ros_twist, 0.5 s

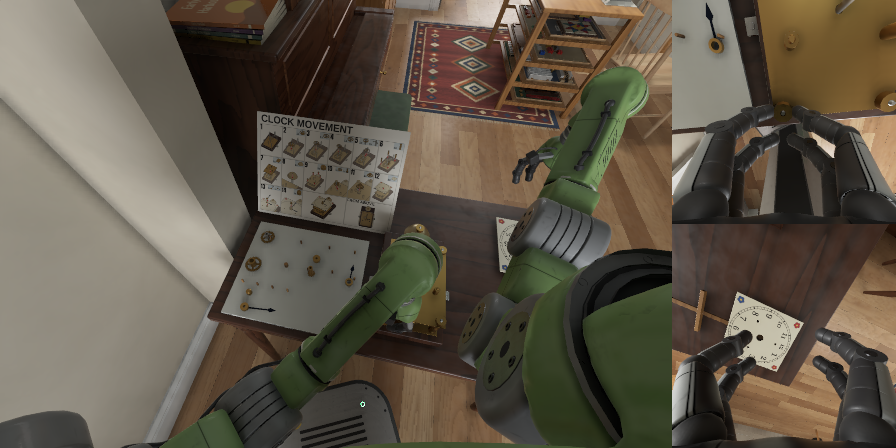R 461 -594 204, 0 0 -100, 100 0 0, 69, tips 18 -43 146, 18 43 147, -18 43 147, -18 -43 147. L 268 -167 114, 0 0 -100, -53 -85 0, 17, tips 18 15 147, 18 -18 146, -18 -12 145, -18 12 145. Base. Camera 103 -18 750, 55 -12 -82, -21 -98 0

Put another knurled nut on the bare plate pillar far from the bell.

right_twist: {linear: {x: 0.000, y: 0.000, z: 0.000}, angular: {x: 0.00, y: 0.00, z: 0.00}}
right_gripper: {position: 0.069}
right_thumb: {thumb_x: 0.000, thumb_y: 0.000, thumb_z: 0.000}
right_index: {index_x: 0.000, index_y: 0.000, index_z: 0.000}
right_middle: {middle_x: 0.000, middle_y: 0.000, middle_z: 0.000}
right_ring: {ring_x: 0.000, ring_y: 0.000, ring_z: 0.000}
left_twist: {linear: {x: 0.000, y: -0.003, z: 0.003}, angular: {x: 0.00, y: 0.00, z: 0.24}}
left_gripper: {position: 0.024}
left_thumb: {thumb_x: 0.000, thumb_y: 0.016, thumb_z: 0.003}
left_index: {index_x: -0.001, index_y: -0.024, index_z: 0.006}
left_middle: {middle_x: 0.000, middle_y: -0.014, middle_z: 0.003}
left_ring: {ring_x: 0.000, ring_y: 0.013, ring_z: 0.003}
cmd_vel: {linear: {x: 0.000, y: 0.000}, angular: {z: 0.000}}
